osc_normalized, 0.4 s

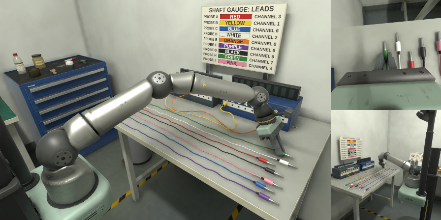R 646 -446 21, 1 -50 -87, -100 -1 0, 12. Base. Camera -68 -597 557, 60 64 -47, 70 -71 -7

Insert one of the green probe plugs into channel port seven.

[-0.001, 0.012, 0.202, -0.008, 0.017, 0.252, 0.99, 0.000, 0.000, 0.000]
